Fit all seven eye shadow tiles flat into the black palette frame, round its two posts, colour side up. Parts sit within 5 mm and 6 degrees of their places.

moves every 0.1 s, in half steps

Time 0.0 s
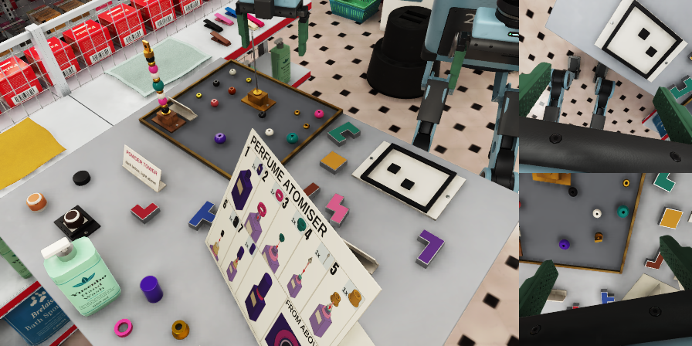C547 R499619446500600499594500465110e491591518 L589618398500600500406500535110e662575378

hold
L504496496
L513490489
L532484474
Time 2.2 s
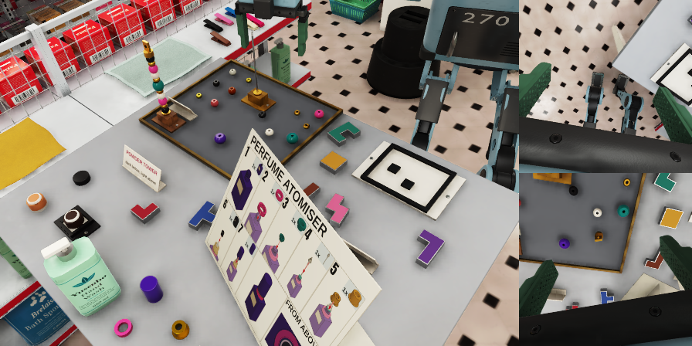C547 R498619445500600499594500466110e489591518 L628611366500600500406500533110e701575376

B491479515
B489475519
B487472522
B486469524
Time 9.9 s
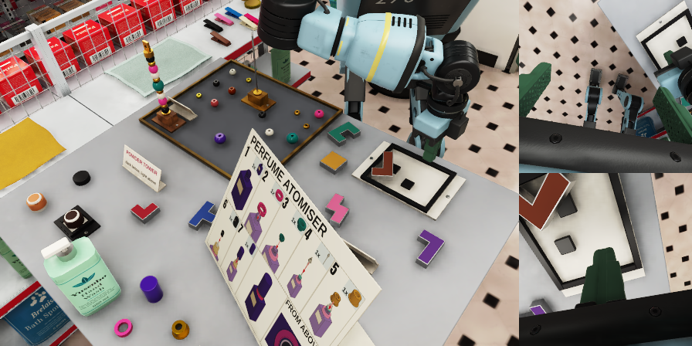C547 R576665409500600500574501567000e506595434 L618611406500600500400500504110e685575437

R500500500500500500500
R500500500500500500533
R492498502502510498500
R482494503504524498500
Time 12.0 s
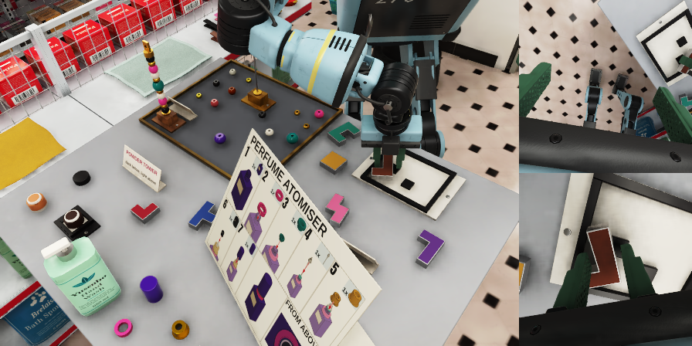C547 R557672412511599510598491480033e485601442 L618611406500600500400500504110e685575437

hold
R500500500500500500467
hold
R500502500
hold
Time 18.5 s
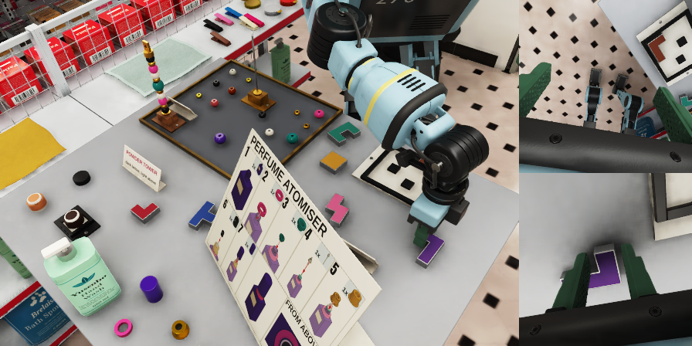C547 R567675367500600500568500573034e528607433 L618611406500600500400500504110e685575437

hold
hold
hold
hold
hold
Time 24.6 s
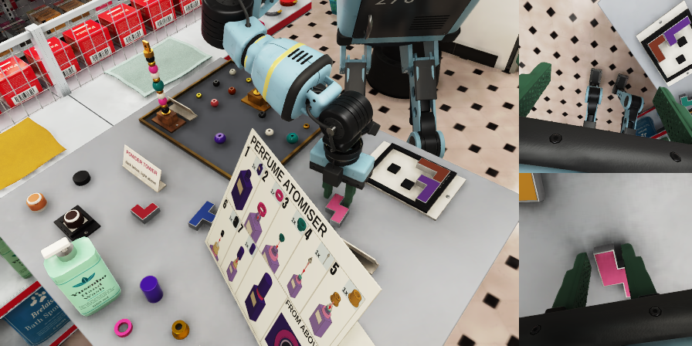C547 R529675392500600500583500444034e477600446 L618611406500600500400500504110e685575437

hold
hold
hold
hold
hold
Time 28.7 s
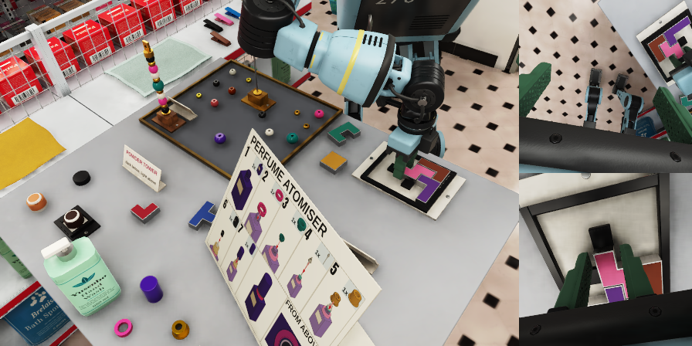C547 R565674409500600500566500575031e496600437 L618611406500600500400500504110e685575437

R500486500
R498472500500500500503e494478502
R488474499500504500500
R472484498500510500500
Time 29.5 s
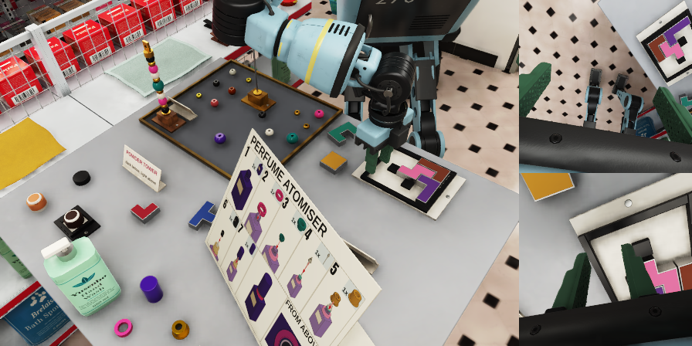C547 R547669408500600500579500561034e481596444 L618611406500600500400500504110e685575437

R374498497500540500500e419494557
R374498497500542502500e420496563
R374494497500542502500e430498564
R374492499502542500500e436496566
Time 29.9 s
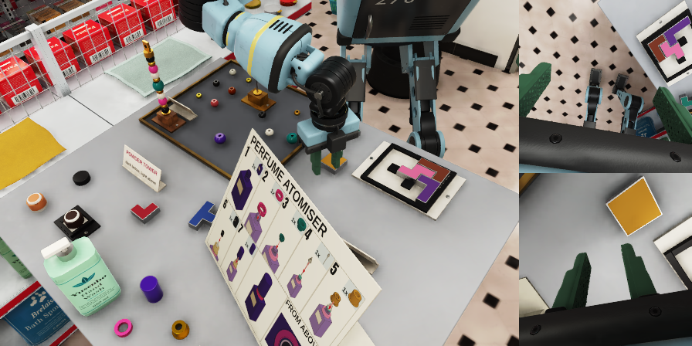C547 R520668407500600500594500534034e464595458 L618611406500600500400500504110e685575437

R374488497500542500500e446494563
R376492497500542502500e452498561
R374492491500540502500e463500552
R375498485502540502500e471504544
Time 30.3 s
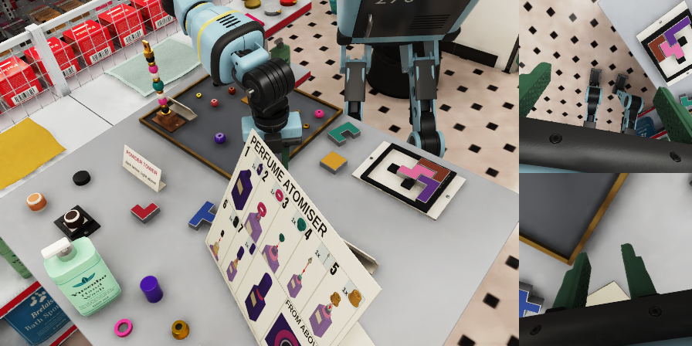C547 R493666406500600500600500503034e453594471 L618611406500600500400500504110e685575437

R377502477500542500500e482504529
R377508471500544500500e491506516
R380510467500544502500e500506500
R380510465500544502500e507510486
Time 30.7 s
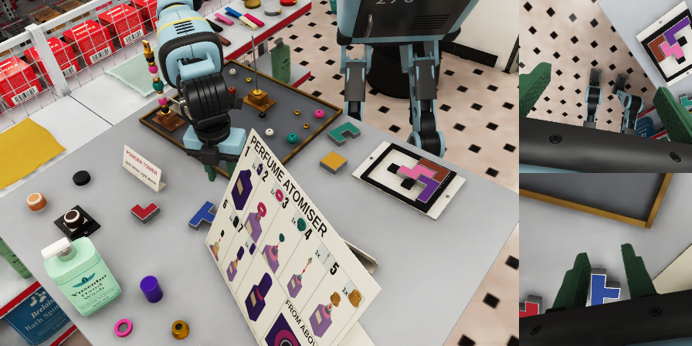C547 R466667401501600500596500471034e451596474 L618611406500600500400500504110e685575437

R380508463500544502500e515508475
R382508467500542502500
R393506472500536502500
R409510477500530502500
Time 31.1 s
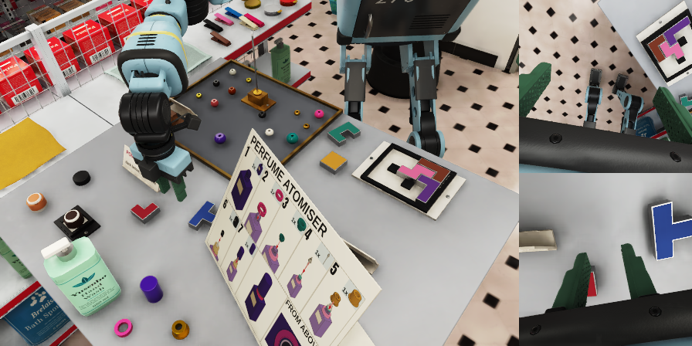C547 R441668394501600501582500443034e455599468 L618611406500600500400500504110e685575437

R437510480498522502500
R463512488498512502500
R482508493500504502500
hold
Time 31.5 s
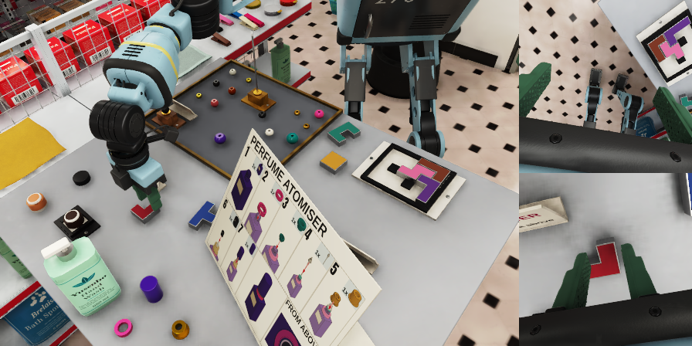C547 R431670391500600500576500435034e461602461 L618611406500600500400500504110e685575437

R502500500500500500500
hold
R500500500
hold
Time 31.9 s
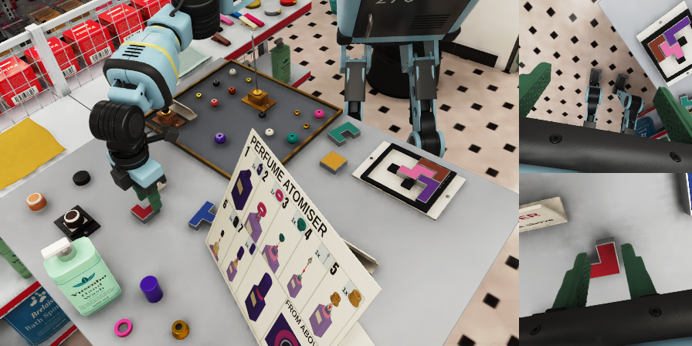C547 R431670391500600500576500435034e461602461 L618611406500600500400500504110e685575437

R500502498
R500514500
R500528500
R500526500
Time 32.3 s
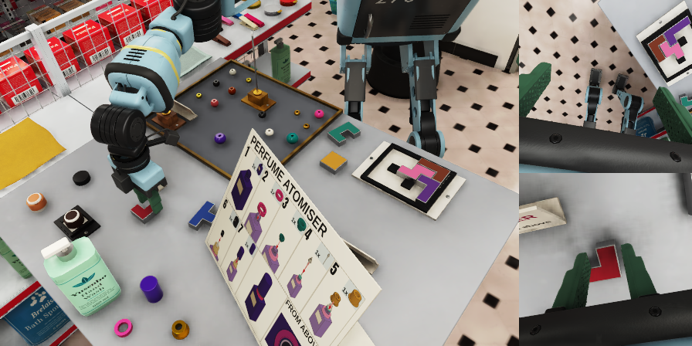C547 R431673391500600500576500435034e462604461 L618611406500600500400500504110e685575437

R502514498
hold
hold
R500500500500500500466
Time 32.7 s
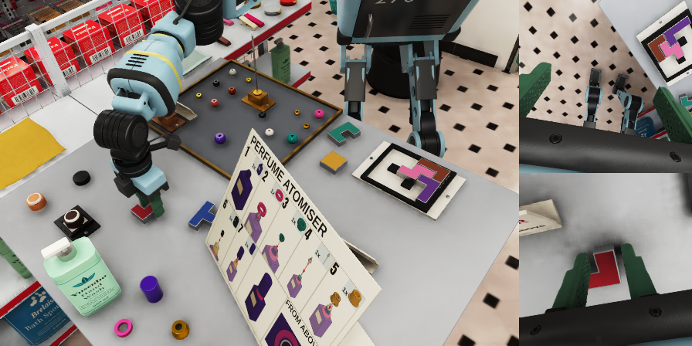C547 R432675391500600500576500435034e462605460 L618611406500600500400500504110e685575437

hold
hold
hold
hold
hold
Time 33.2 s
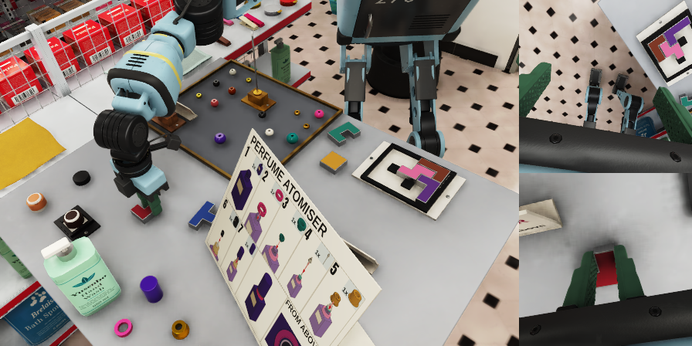C547 R432675391500600500576500435020e462605460 L618611406500600500400500504110e685575437

R500482500
R500466500
R510466503500496500500
R526474506500490500500
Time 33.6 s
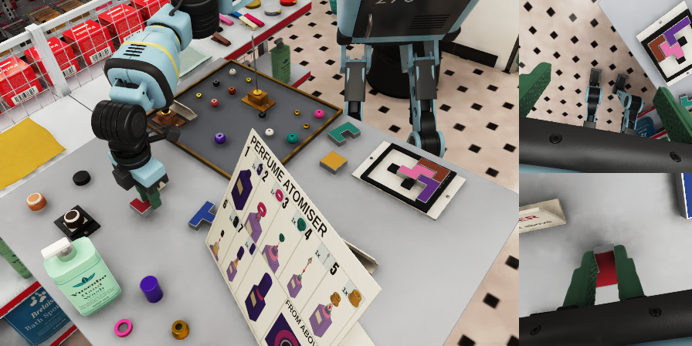C547 R433670391500600500577500436020e460602462 L618611406500600500400500504110e685575437

R551476511500482500500e470468536
R577474517500476500500
R603474524500468498500
R619476527500462498500
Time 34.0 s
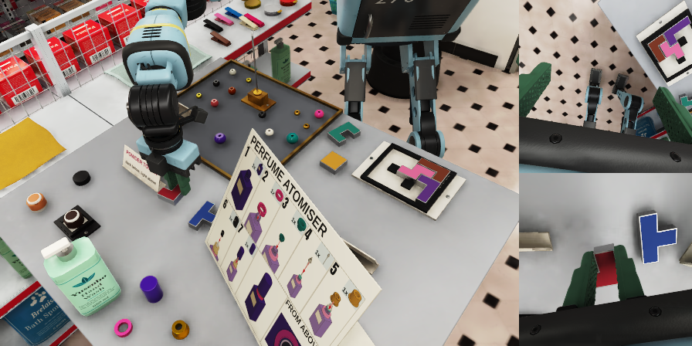C547 R451664395500600500588500453020e454596471 L618611406500600500400500504110e685575437

R629478528500458498500
R631482528502458498500e495482510
R631486528502458498500
R631490528500456498500
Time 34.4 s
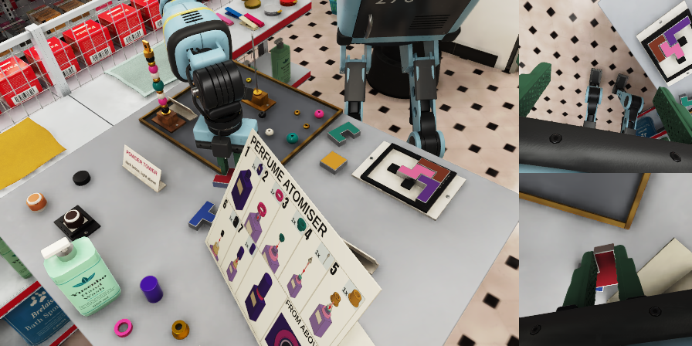C547 R479661402500600500598500482020e452593473 L618611406500600500400500504110e685575437

R631492528500456498500
R631494528500458500500e524494463
R631498528502458500500e533488454
R631500528502458498500e537490452
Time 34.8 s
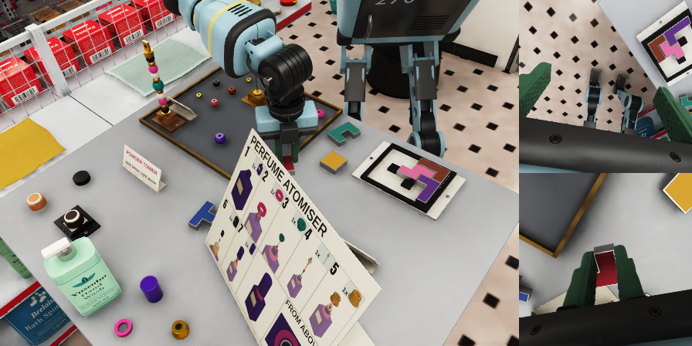C547 R507660408499600500599501515020e456592466 L618611406500600500400500504110e685575437

R631500528500458498500e545494447
R629504528500458498500e551500443
R629508528500458498500e564500438
R629508528500458498500
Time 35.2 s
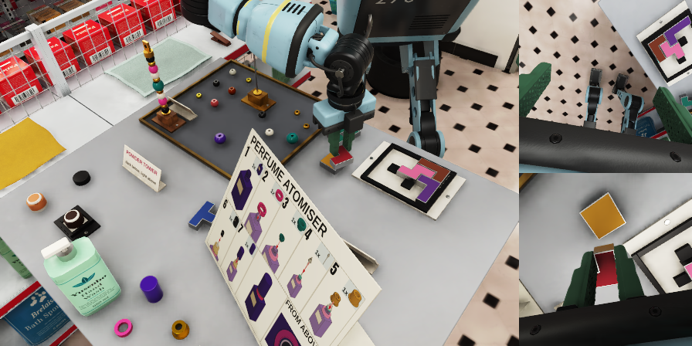C547 R535661414500600500589500545020e468591454 L618611406500600500400500504110e685575437

R629512528500458500500
R627518527500458500500
R615520523500462498500e587512449
R599524522500468498500e578510461
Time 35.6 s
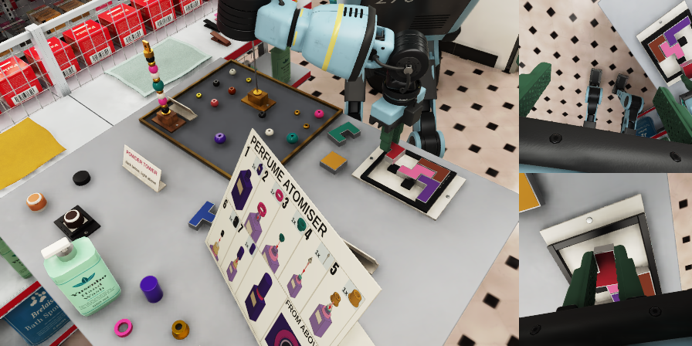C547 R561665419500600501573500569020e486593441 L618611406500600500400500504110e685575437

R567522516500478498500
R540520508498488500500
R516518503500494500500
R504510500
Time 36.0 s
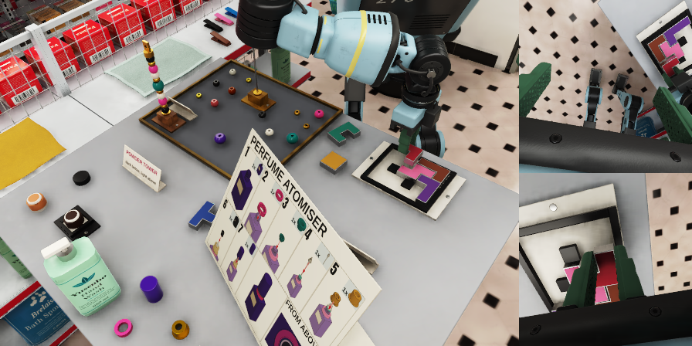C547 R568669421500600500566500575020e495596437 L618611406500600500400500504110e685575437

R500504500
hold
hold
R498502500
R498506500
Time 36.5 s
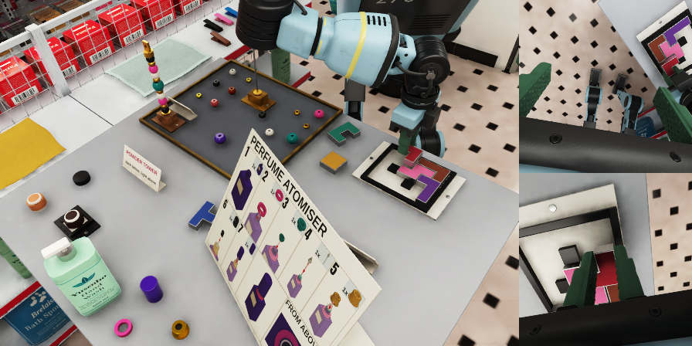C547 R568670421500600500566500575020e495596437 L618611406500600500400500504110e685575437

R498512500
R500518500
R500518500
R500516500
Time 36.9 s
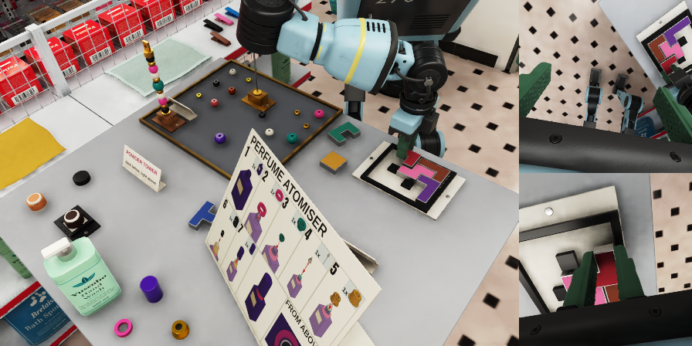C547 R568673421500600500566500575020e495598437 L618611406500600500400500504110e685575437

R500510500
R500506500500500500511
hold
R500502500
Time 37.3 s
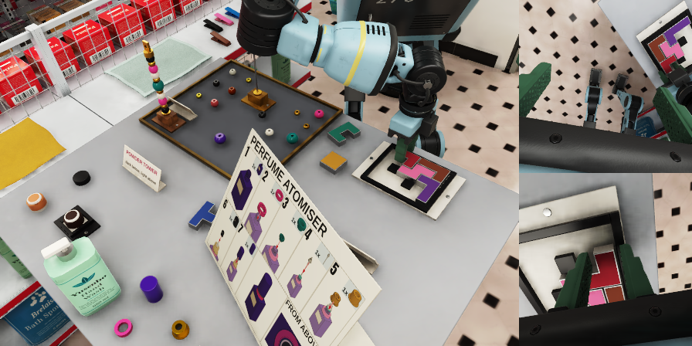C547 R568674421500600500566500575031e496599437 L618611406500600500400500504110e685575437

hold
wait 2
R500486500
R498472502500500500503
R489470509500504500500
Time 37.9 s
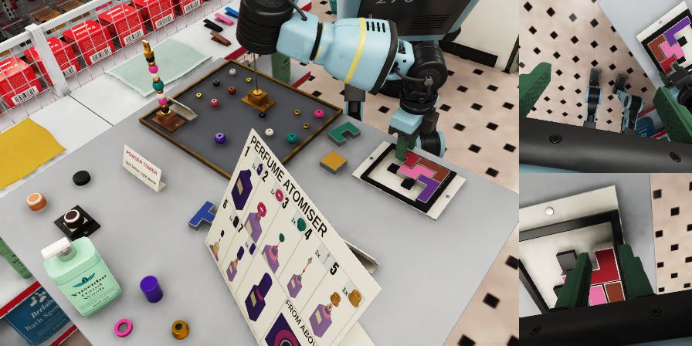C547 R568672421500600500566500575031e495598437 L618611406500600500400500504110e685575437

R477480523500508500500
R449486547500516500500e445480523
R426490568500524500500
R415498579500528500500
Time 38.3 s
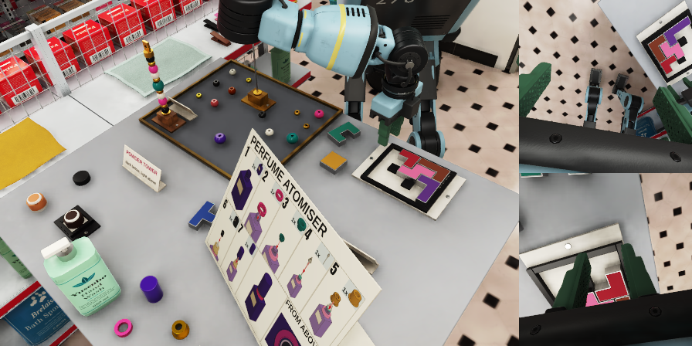C547 R558668430500600500574500567034e484595442 L618611406500600500400500504110e685575437

R417508577500526500500
R439516557500518500500
R464516534500512500500
R485510515
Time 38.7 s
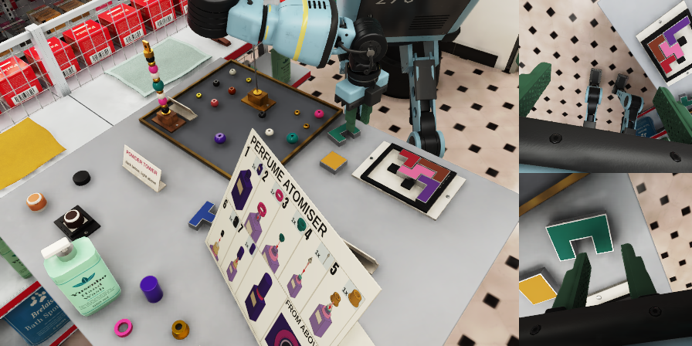C547 R545671443500600499583500555034e470597452 L618611406500600500400500504110e685575437

hold
hold
R500516500
R500530500
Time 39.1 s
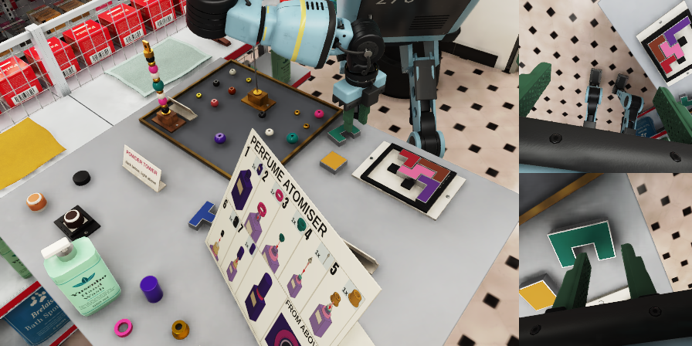C547 R544672443500600500584500555034e470598452 L618611406500600500400500504110e685575437

R500526500
R500514498
hold
hold
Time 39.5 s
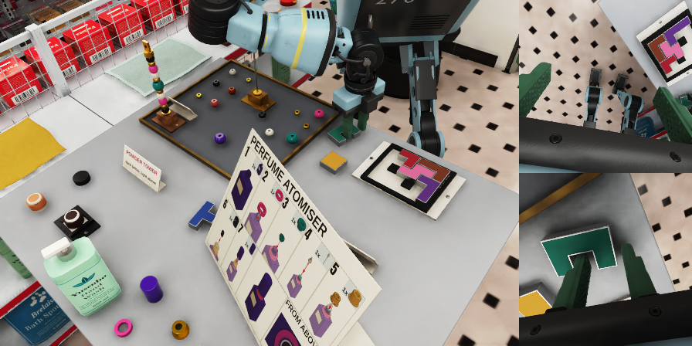C547 R544676443500600500584500555034e470600452 L618611406500600500400500504110e685575437

R500500500500500500466
hold
hold
hold
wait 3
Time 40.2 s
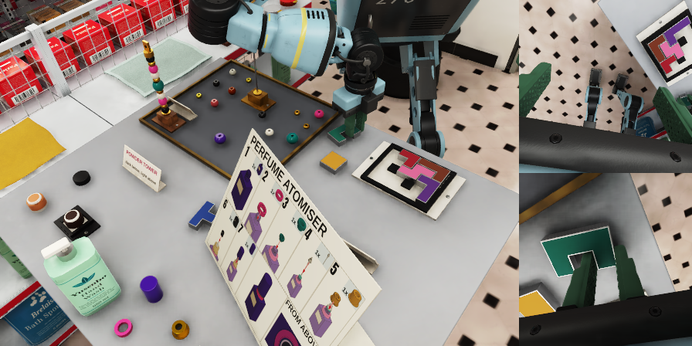C547 R544676443500600500584500555021e470600452 L618611406500600500400500504110e685575437

hold
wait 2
R500482500e500484500
R500468500500498500500e496474502
R502468494500492500500
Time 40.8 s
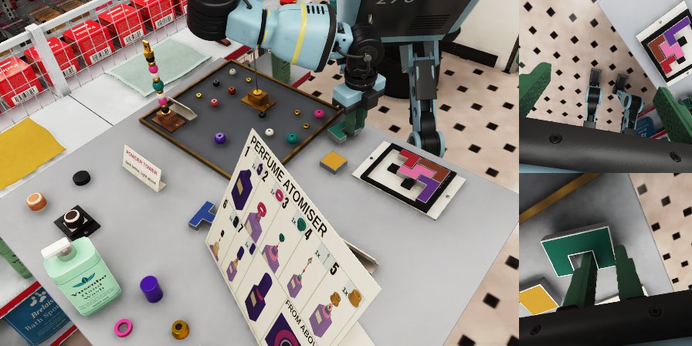C547 R544673443500600499583500555020e470597452 L618611406500600500400500504110e685575437

R505478488502482500500
R512480473500464500500
R518480459500446500500
R523482449500432500500
